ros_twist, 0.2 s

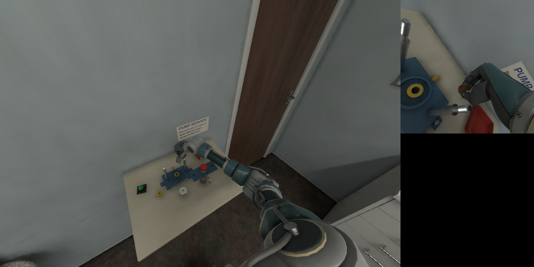R 654 -207 975, 15 -7 -99, 92 38 12, 7, tips 15 33 124, 21 56 126, 4 53 125, -12 49 121, -28 51 110. Base. Camera 129 -46 1622, 66 -37 -66, -49 -87 0

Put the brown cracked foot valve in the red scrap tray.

twist: {linear: {x: 0.029, y: -0.218, z: 0.015}, angular: {x: 0.01, y: 0.00, z: -0.21}}
gripper: {position: 0.000}
thumb: {thumb_x: 0.000, thumb_y: 0.000, thumb_z: 0.000}
index: {index_x: -0.001, index_y: -0.005, index_z: -0.001}
middle: {middle_x: 0.000, middle_y: 0.000, middle_z: 0.000}
ring: {ring_x: 0.000, ring_y: 0.000, ring_z: 0.000}
little: {little_x: 0.000, little_y: 0.000, little_z: 0.000}
cmd_vel: {linear: {x: 0.000, y: 0.000}, angular: {z: 0.00}}
